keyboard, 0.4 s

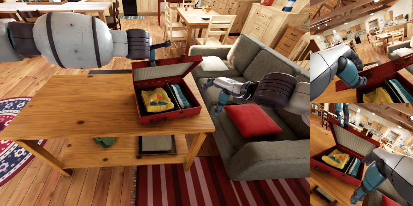R 257 427 448, -20 96 21, -22 -26 94, 119, tips 22 -14 152, 30 130 154, 6 130 155. L -14 317 632, 21 88 41, 22 37 -90, 34, tips 21 -31 153, 30 -85 155, 6 -86 155. Base. Head 0 45. Camera 1450, 0 71 71, 100 0 0

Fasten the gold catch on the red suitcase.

L> d7 f29 s33 i3 x1
